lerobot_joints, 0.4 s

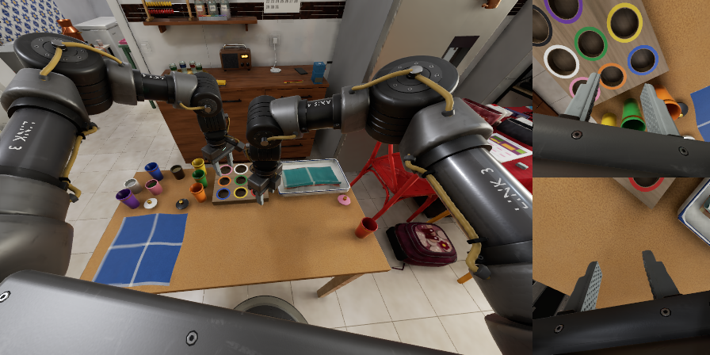R joints 103 -11 -108 87 -71 13 -54, 465 64 146, 0 0 -100, 88 -48 0, 50. L joints 106 27 -120 93 -67 14 37, 564 238 147, 0 0 -100, -88 48 0, 50. Torso joints 742. Base. Camera 128 10 634, 64 10 -76, 15 -99 0
{"right_j1.pos": 102.6, "right_j2.pos": -10.9, "right_j3.pos": -107.6, "right_j4.pos": 86.7, "right_j5.pos": -70.9, "right_j6.pos": 13.4, "right_j7.pos": -53.6, "right_grip.pos": 45, "left_j1.pos": 106.4, "left_j2.pos": 26.5, "left_j3.pos": -119.9, "left_j4.pos": 92.9, "left_j5.pos": -66.7, "left_j6.pos": 13.6, "left_j7.pos": 36.7, "left_grip.pos": 45, "t1.pos": 741.8, "forward.pos": 0.0, "left.pos": 0.0, "turn_left.pos": 0.0}

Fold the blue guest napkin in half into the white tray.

{"right_j1.pos": 102.7, "right_j2.pos": -11.2, "right_j3.pos": -107.6, "right_j4.pos": 86.5, "right_j5.pos": -70.9, "right_j6.pos": 13.5, "right_j7.pos": -53.6, "right_grip.pos": 45, "left_j1.pos": 106.5, "left_j2.pos": 26.8, "left_j3.pos": -119.9, "left_j4.pos": 93.2, "left_j5.pos": -66.7, "left_j6.pos": 13.4, "left_j7.pos": 36.8, "left_grip.pos": 45, "t1.pos": 741.8, "forward.pos": 0.0, "left.pos": 0.0, "turn_left.pos": 8.5}
